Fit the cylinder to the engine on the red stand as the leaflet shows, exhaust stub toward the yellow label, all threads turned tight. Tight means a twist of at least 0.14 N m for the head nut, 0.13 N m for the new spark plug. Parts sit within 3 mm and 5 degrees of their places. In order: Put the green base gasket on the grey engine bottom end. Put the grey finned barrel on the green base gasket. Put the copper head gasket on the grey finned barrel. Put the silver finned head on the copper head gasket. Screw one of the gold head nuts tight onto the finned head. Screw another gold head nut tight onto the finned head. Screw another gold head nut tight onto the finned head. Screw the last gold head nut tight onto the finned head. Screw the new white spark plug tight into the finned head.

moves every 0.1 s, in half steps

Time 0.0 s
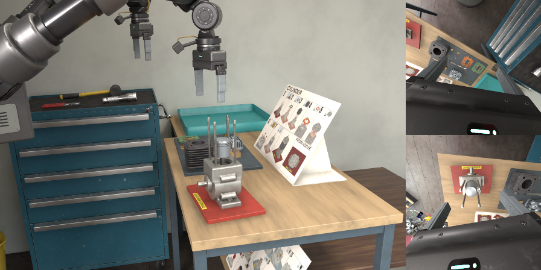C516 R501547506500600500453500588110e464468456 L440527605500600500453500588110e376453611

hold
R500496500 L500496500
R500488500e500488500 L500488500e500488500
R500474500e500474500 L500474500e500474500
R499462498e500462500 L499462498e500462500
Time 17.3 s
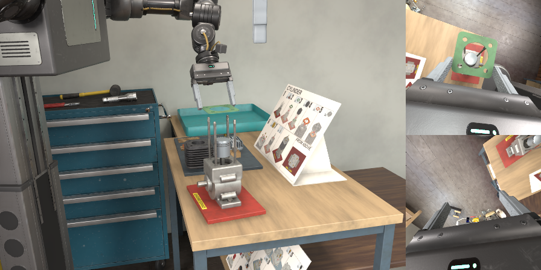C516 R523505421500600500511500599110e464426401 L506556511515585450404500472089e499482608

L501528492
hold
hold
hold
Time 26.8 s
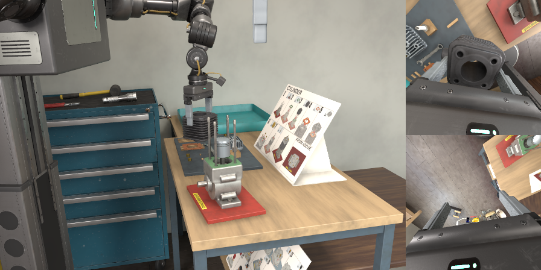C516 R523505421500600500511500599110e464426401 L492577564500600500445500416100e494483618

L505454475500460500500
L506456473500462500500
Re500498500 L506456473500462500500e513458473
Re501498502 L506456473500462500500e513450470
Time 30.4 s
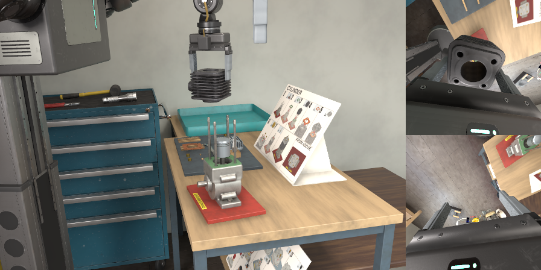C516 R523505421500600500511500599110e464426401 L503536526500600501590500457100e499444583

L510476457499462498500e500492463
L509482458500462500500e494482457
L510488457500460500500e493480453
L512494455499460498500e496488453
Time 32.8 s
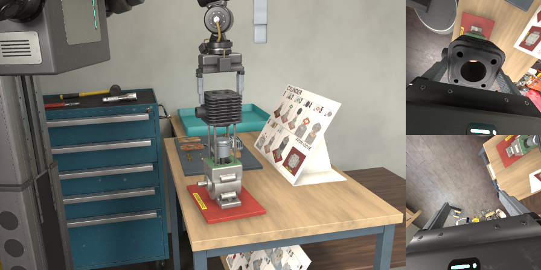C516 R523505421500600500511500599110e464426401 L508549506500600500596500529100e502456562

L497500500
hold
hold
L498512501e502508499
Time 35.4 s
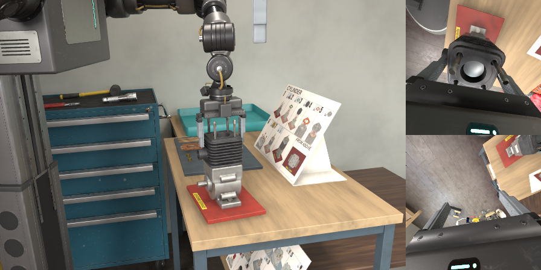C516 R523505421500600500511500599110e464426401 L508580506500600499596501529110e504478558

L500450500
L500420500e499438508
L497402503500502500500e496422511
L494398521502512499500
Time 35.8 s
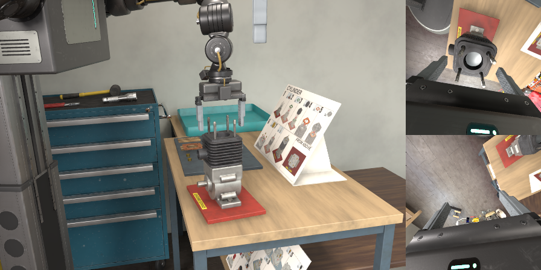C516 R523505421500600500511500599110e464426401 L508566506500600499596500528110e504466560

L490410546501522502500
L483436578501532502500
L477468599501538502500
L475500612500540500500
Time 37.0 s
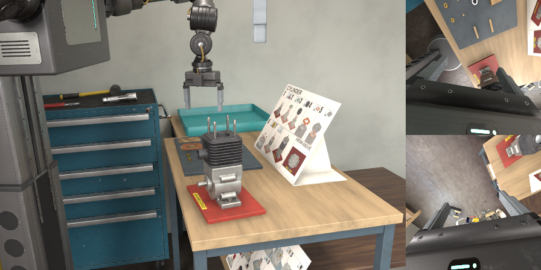C516 R523505421500600500511500599110e464426401 L495569563500600499588500453110e496466614

L477554599500538500500e449558597
Re500500500 L478554596502538499500e439558595
L477554599502540499500e431554594
L476552598500540500500e425548584
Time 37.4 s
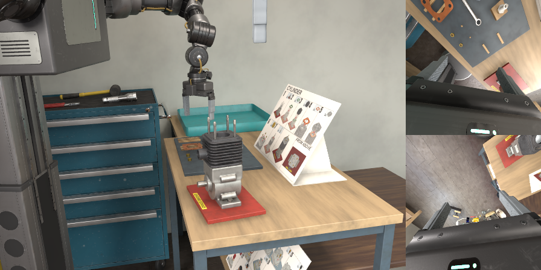C516 R523505421500600500511500599110e464426401 L491580584500600500572500431110e483478635

L477554599500538500500e419542581
L479556598502538499500
L479556598502540499500
L478558596500540500500
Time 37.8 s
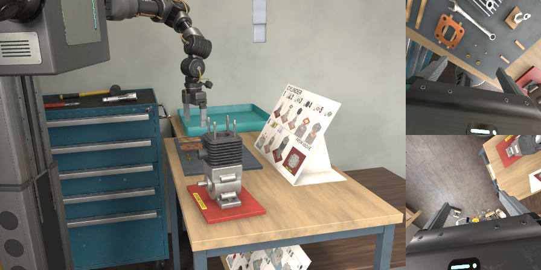C516 R523505421500600500511500599110e464426401 L486592604500600500550500413110e467485649

L479562592499538498500e430528542
L480566584499538498500
L482566571502534499500
L489560549502528499500
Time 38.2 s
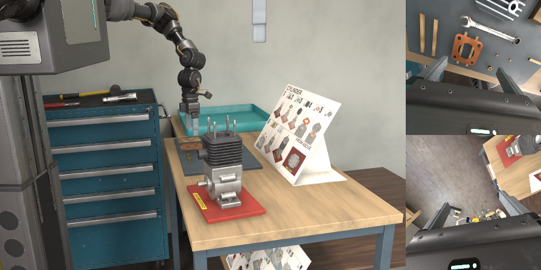C516 R522505421500600500511500599110e464426401 L482605621500600500526500403110e457490655

L495548528500520500500
L499526508499512498500
hold
hold
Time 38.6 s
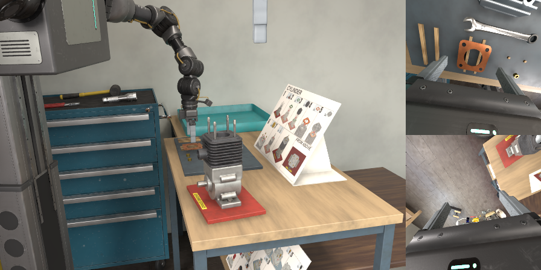C516 R523505421500600500511500599110e464426401 L481612625500600500516500401110e456493655

hold
L501516502500498500491
L504530502e505528490
L503536500501500502500
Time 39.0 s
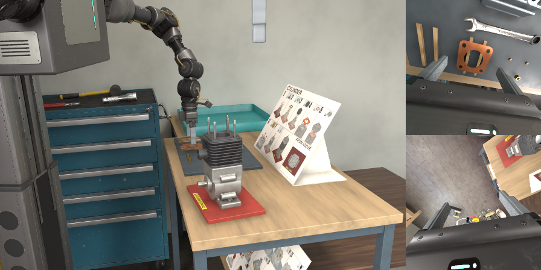C516 R522505421500600500511500599110e464426401 L481614625500600500517500401110e457495654

L501534502
L500530500502500499493
L499526498
L498514501
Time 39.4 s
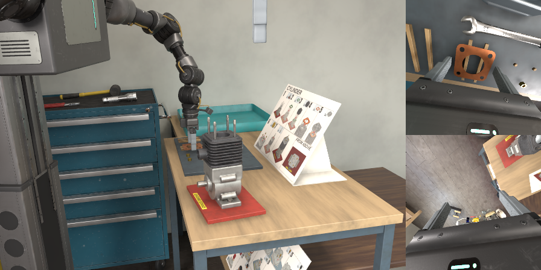C516 R523505421500600500511500599110e464426401 L482621625500600501517501401094e459500652

hold
L500500500
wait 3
L502500499
L503500500
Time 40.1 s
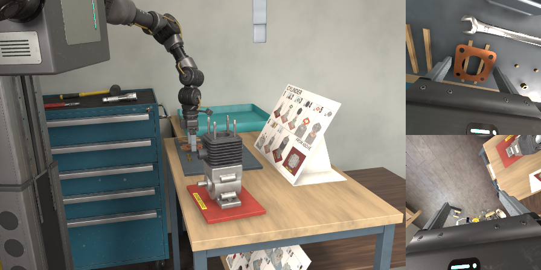C516 R523505421500600500511500599110e464426401 L482622625500600501517500401094e459500651

hold
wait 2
L500500500500500500497
hold
hold
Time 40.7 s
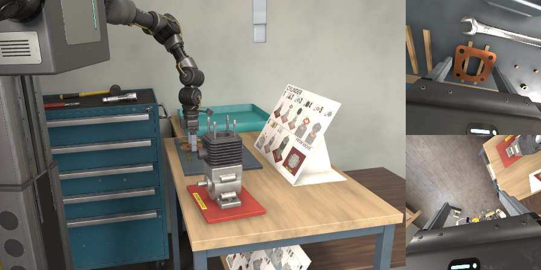C516 R523505421500600500511500599110e464426401 L482622625500600500517500401091e459501651

L500500500500500500497
hold
L499500498500500500497
hold
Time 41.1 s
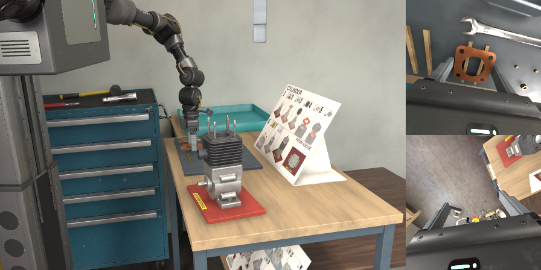C516 R523505421500600500511500599110e464426401 L482622625500600500517500401085e459501651

L500498500500500500497
hold
L500500500500500500497
hold
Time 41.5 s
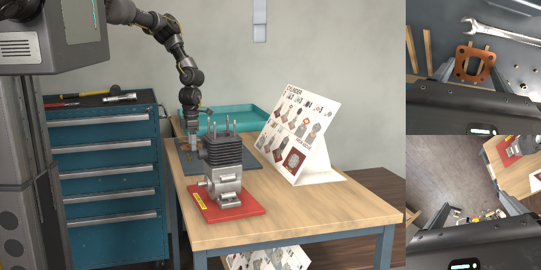C516 R523505421500600500511500599110e464426401 L482622625500600501517501401080e459500651

L500500500500500500497
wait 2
L499488498500500500496
L500466497500500500508
L504442480
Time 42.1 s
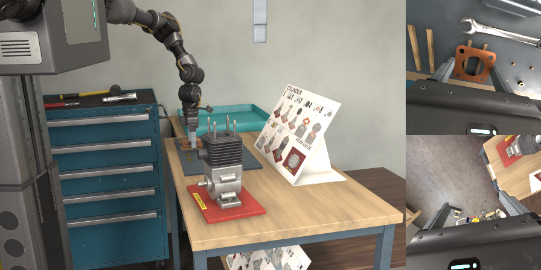C516 R523505421500600500511500599110e464426401 L482618625500600501517501401079e458499652

L509428455500498500500
L515426432
L519430418500498503500
L522434409500496503500e553480470
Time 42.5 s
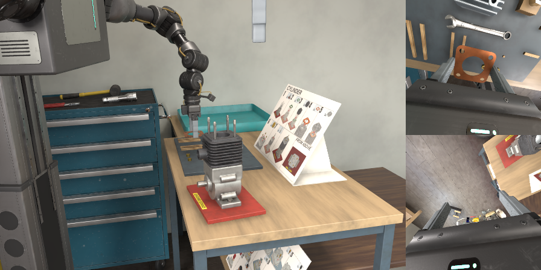C516 R522505421500600500512500599110e464426401 L485603610500600500518500402080e461493652

L521438405e562484459
L521442405500498500500e567484449
L521442405500498500500
L521442405
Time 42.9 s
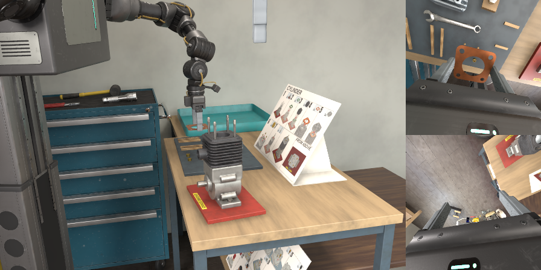C516 R523505421500600500511500599110e464426401 L490590591500600500520500402080e474490643

L522442404500498500500
L522442404500498500500
L521442405500496500500
L519442404e563460411
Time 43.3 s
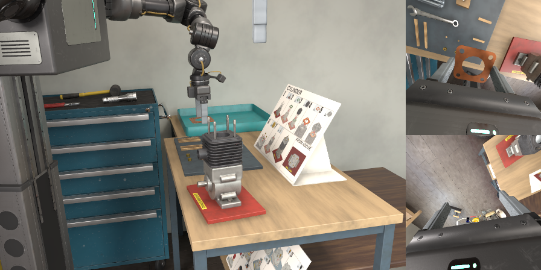C516 R523505421500600500511500599110e464426401 L494578571501600500522500403080e488485628

L519442404e561444405
L521442405501498502500e553440406
L519442406e542448408
L521442405498496501500e533434407
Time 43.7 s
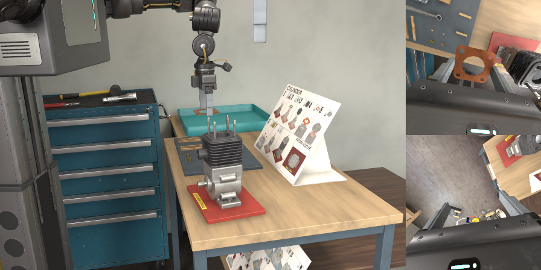C516 R523505421500600500511500599110e464426401 L499566552500600501524501403080e499474608

L522444404e525434404
L522446404500498500500
L520448401500498500500
L523454398e507450401
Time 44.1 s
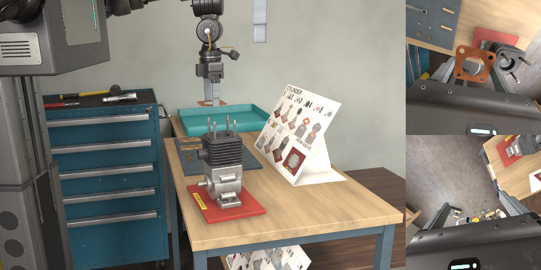C516 R523505421500600500511500599110e464426401 L503555531500600500526501403080e503463589

L524466397500498500500e503454397
L524484397499498498500e500480397
L521510402499496498500e501514406
L515530423e500526423
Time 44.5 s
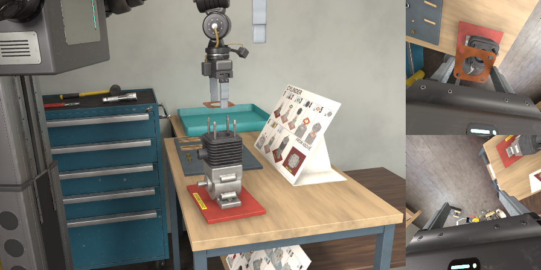C516 R522505421500600500511500599110e464426401 L508554511500600501528501404080e504458568

L512538453
L506532479500500500500
L500518494
L500504500
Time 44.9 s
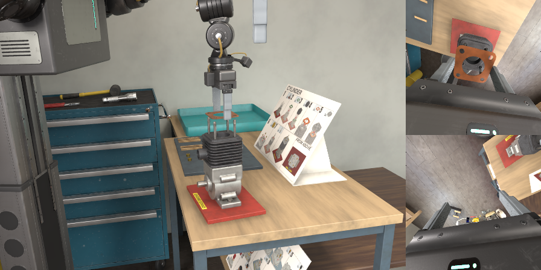C516 R523505421500600500511500599110e464426401 L509559506500600501528501404080e503463560

hold
hold
L498508501
L498516501499500498500
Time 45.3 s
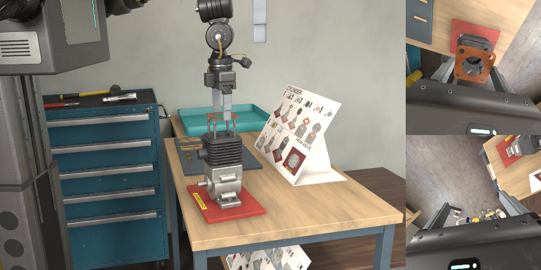C516 R523505421500600500511500599110e464426401 L509560506500600501528501404080e504463560

L500518503
L500514503
L498514501
L500512500
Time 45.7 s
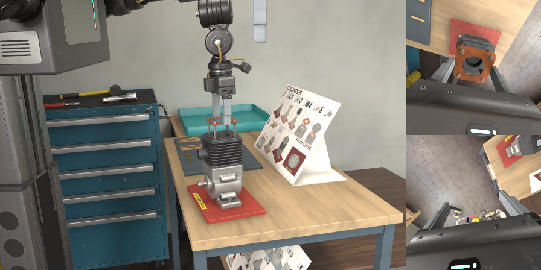C516 R523505421500600500511500599110e464426401 L509564506500600500528500404080e504466560

L499508498
hold
L498500501
hold
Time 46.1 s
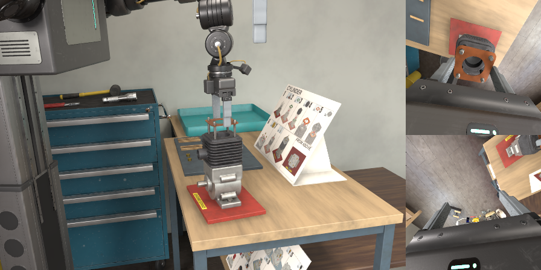C516 R523505421500600500511500599110e464426401 L509565506500600500528500404080e504467560

hold
hold
L500516500
L500532500
L500538500
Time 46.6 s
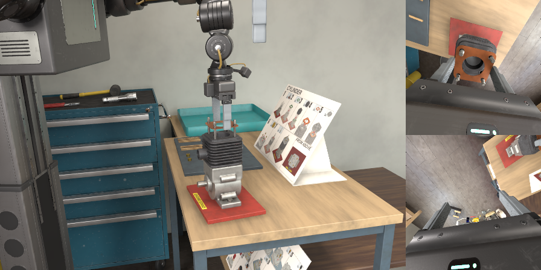C516 R522505421500600500511500599110e464426401 L509567506500600500528500404080e504469560

L500530500
L500522500
L499516498
hold
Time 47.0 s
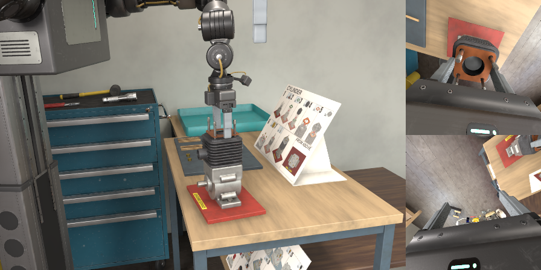C516 R523505421500600500511500599110e464426401 L509573506500600500528500404080e504473559

hold
L501500502
hold
L498500501500500500530
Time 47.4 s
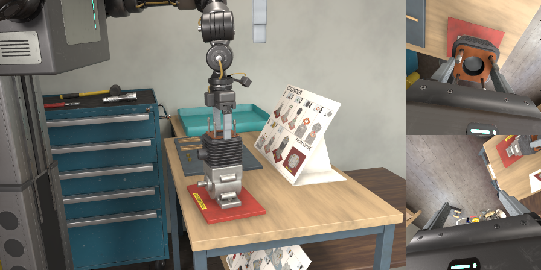C516 R523505421500600500511500599110e464426401 L509573506500600500528500404080e504474559

hold
L500500500
hold
hold
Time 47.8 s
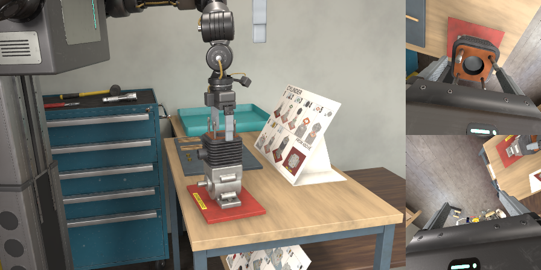C516 R523505421500600500511500599110e464426401 L509573506500600500528500404110e504474559

hold
L500496500
L500474500
L498448501
L498422504
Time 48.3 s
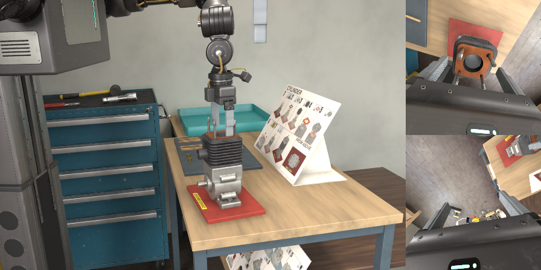C516 R523505421500600500511500599110e464426401 L509570506501600500528500404110e504470560

L500410516e495430525
L505422549e496434554
L507446584500502500500
L511476607
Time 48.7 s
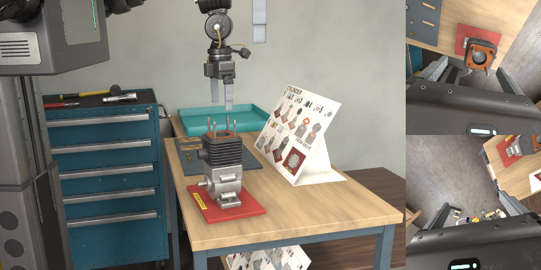C516 R522505421500600500511500599110e464426401 L510553515501600500527500404110e504458571

L513500616500504503500
L515520614500504503500
L515532609
L515542603502502499500e487522586
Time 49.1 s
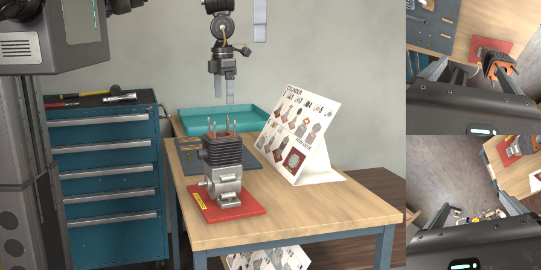C516 R523505422500600500511500599110e464426401 L513556539500600499525499403110e502459592

L513548603502504499500e483524581
L513548600500504500500e479526579
L513550603
L513550603500502500500
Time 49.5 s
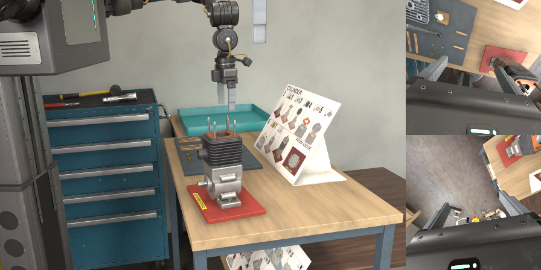C516 R523505421500600500511500599110e464426401 L515566559500600500523500403110e498465609

L511550604
L511548601502504499500
L510548603e463540570
L509546601500502500500e460540567
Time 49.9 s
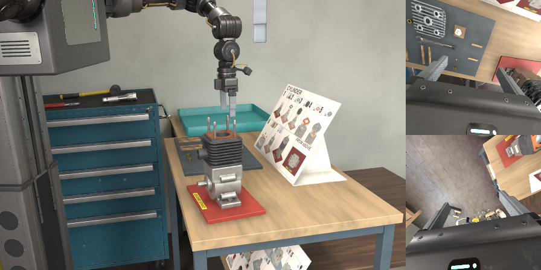C516 R523505421500600500511500599110e464426401 L518576581500600500521500402110e491472624

L508548604500502500500
L511550604500504500500e458542552
L510552603
L507556600502502499500
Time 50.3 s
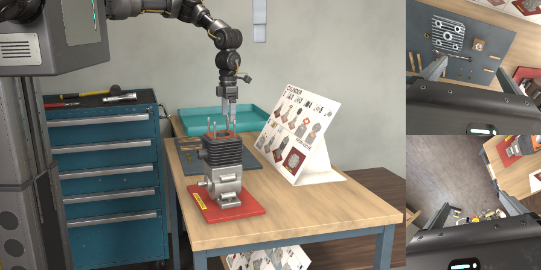C516 R523505421500600500511500599110e464426401 L519585600500600500519500402110e483481635

L508558594
L508564586502502499500
L508566570499504498500
L504560547
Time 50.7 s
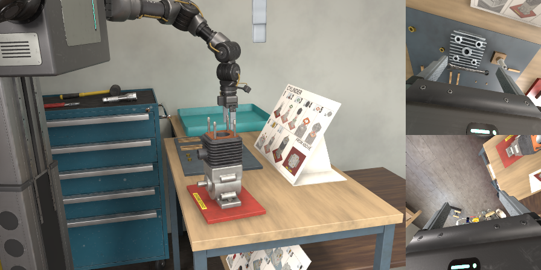C516 R522505421500600500511500599110e464426401 L521600620500600500517500401110e479488638

L501550528
L501528510502500499500
hold
hold
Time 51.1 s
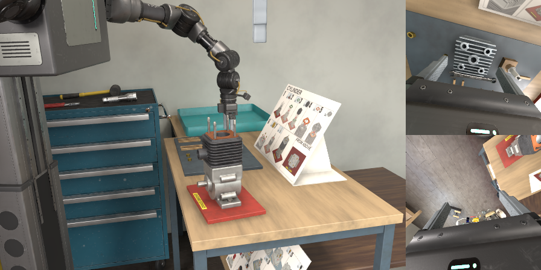C516 R523505421500600500511500599110e464426401 L521607624500600500516500401110e479493637

hold
L500518497
L499540498
L499548498498500501500
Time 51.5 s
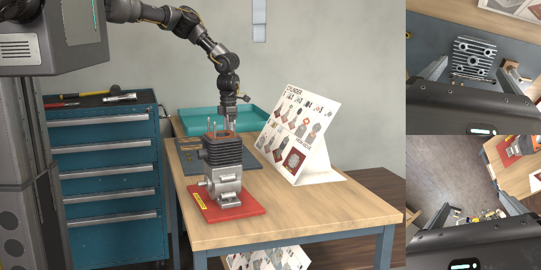C516 R522505421500600500511500599110e464426401 L521610624500600500516500401110e480495635

L500544500
L500540500
L500536500
L500522500
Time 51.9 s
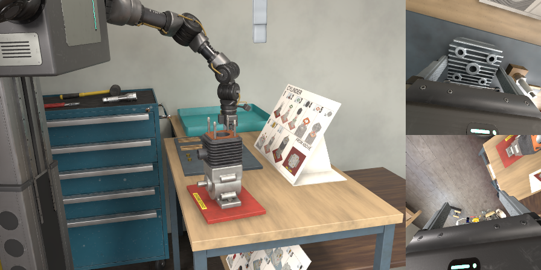C516 R523505421500600500511500599110e464426401 L521619624500600499516499401110e481502632

hold
hold
hold
L500498500500500500493
hold
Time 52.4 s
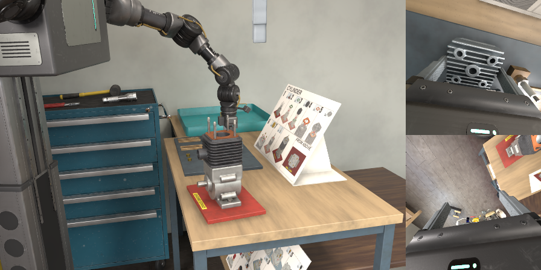C516 R523505421500600500511500599110e464426401 L521620624500600499516499401110e481503631

hold
L499500498500500500493
hold
hold
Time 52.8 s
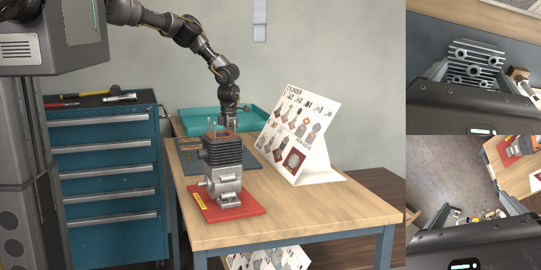C516 R523505421500600500511500599110e464426401 L521620624500600500516500401100e481503631

L499488498
L500464497500500500493e499468511
L502432493502498499504
L498402483
